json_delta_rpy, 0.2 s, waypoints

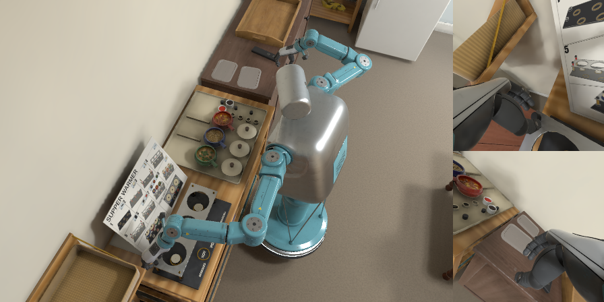R 355 -438 178, 0 0 -100, 99 16 0, 37, tips 15 21 124, 24 73 125, 7 73 125. L 357 759 124, 0 0 -100, -35 -94 0, 29, tips 15 -24 125, 24 -69 126, 6 -69 125. Base. Camera -83 1062 1579, 25 -51 -82, -87 -49 3

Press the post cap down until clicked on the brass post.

{"right": {"position": {"x": 0.1, "y": 0.0, "z": 0.0}, "thumb": {"thumb_x": 0.1, "thumb_y": -0.2, "thumb_z": 0.0}, "index": {"index_x": 0.0, "index_y": 0.2, "index_z": 0.1}, "middle": {"middle_x": 0.0, "middle_y": 0.1, "middle_z": 0.0}}, "left": {"position": {"x": 1.8, "y": 8.7, "z": 5.2}, "thumb": {"thumb_x": -0.6, "thumb_y": 0.2, "thumb_z": 0.0}, "index": {"index_x": 0.0, "index_y": -0.1, "index_z": 0.0}, "middle": {"middle_x": 0.0, "middle_y": -0.6, "middle_z": -0.1}}, "base": {"forward": -0.1, "left": 0.1, "turn_left": 0.0}}
